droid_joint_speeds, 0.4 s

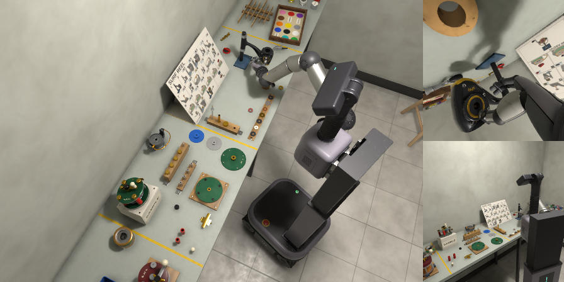R joints 121 14 11 92 -144 -59 39, 632 -303 119, 37 -93 0, 84 33 -42, 45, tips 12 14 104, 20 72 105, 6 72 105, -8 34 55. Torso joints 698. Base. Camera -141 798 1515, 36 -34 -87, -68 -73 0

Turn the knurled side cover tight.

[-0.38, -0.12, 0.05, -0.45, 0.05, 0.07, -0.01, 0.33, 0.001, -0.013, -0.002, 0.000, 0.000, 0.000, 0.000, 0.000, 0.000, 0.000, 0.000, 0.000, 0.000, 0.000, 0.000, 0.000]
